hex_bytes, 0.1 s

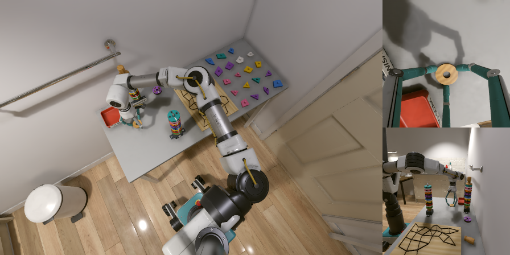R -311 952 390, 0 100 0, -26 0 -97, 49, tips 0 -30 199, 27 16 199, -28 16 199. Camera 1724, 0 93 36, 100 0 0

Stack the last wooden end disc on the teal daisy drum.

800800800800800800D208008687E778A7BE7DA8787BE7DA
